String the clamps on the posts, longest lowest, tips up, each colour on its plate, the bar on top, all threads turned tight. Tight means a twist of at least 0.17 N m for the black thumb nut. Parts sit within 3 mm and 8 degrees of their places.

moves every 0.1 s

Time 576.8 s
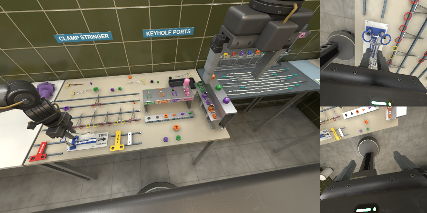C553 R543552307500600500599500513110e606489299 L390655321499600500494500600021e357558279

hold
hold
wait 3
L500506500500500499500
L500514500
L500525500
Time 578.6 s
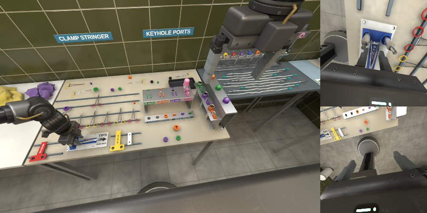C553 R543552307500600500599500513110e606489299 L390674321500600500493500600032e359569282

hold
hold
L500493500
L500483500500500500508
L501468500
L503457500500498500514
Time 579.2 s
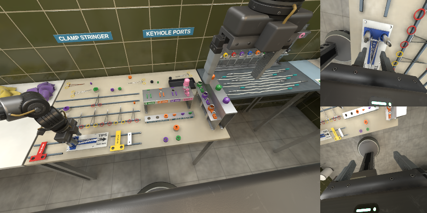C553 R543552307500600500599500513110e606489299 L391665321500600500492500600045e358566280

L512456500500490500500
L521465501500482501503
L531482502499475501500e511491517
L537496503499469500503e517500524
L540503502499466500500e521505527
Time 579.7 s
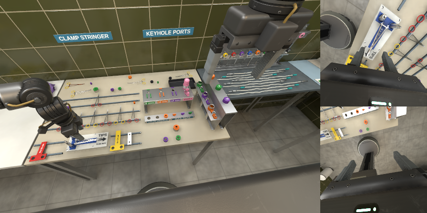C553 R543552307500600500599500513110e606489299 L402653321500600500460500592052e361559286

L541505502499465500503e524507528
L542505502499465500500e527501530
L542505501500464500503e528499529
L542504501500464500500
L541504502499465500503
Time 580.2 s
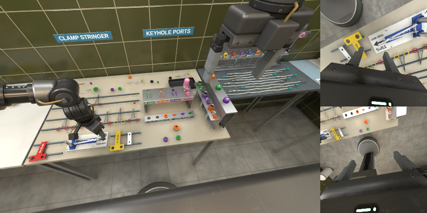C553 R543552307500600500599500513110e606489299 L426656322499600499411500545061e374560300

L538504502499467500500
L533503502500471500500
L527503501500477500500
L521503500500482500500e518498512
L514501500500488500500e513492509
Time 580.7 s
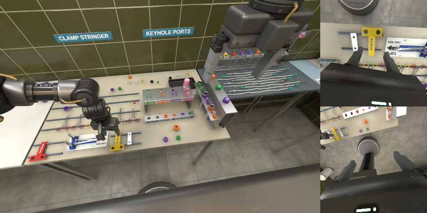C553 R543552307500600500599500513110e606489299 L440657323500600498400500503061e387564308

L508500501500493500500e509493506
L504500500e503499502
L501500500500499499500e502499501
Le500498500
hold
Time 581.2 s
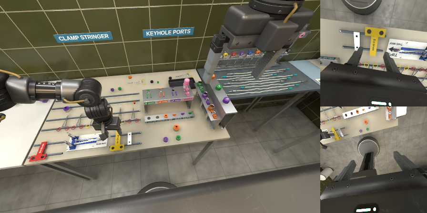C553 R543552307500600500599500513110e606489299 L442658323500600498400500499061e389562310

L500500500500500500500
L500503500500499500496
L500509499500497500500
L499519499501494500487
L498530498502492501500
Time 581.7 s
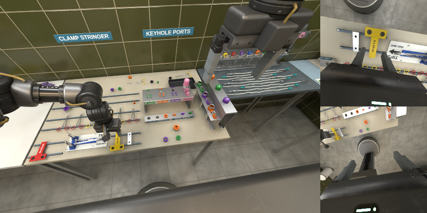C553 R543552307500600500599500513110e606489299 L441663323500600499400500493047e389565310

L499536498502493501500
L500534499
L500527500
L500518500
L500510499
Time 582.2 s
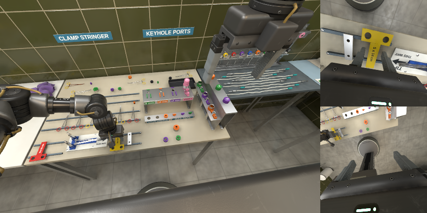C553 R543552307500600500599500513110e606489299 L441677322499600500401499489047e391577308

hold
hold
hold
L500500500500500500475
hold
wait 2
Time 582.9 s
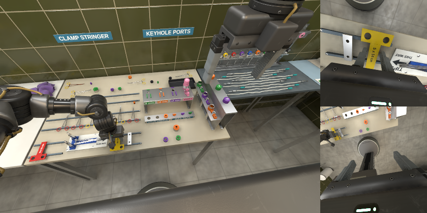C553 R543552307500600500599500513110e606489299 L441678322500600500401500489039e391577308

hold
hold
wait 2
L500493500500501500500
L500485500500503500500
L500471500500506499500e495478502
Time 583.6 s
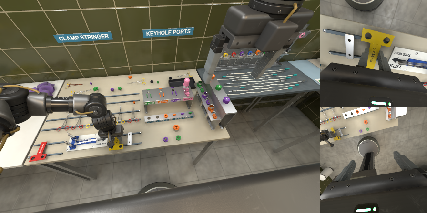C553 R543552307500600500599500513110e606489299 L441674322500600500400500492027e391576308

L498459500500510500500e494467503
L491452500500516500500e489461499
L483453499500523500500
L472467499499529500500
L463483499499532500500
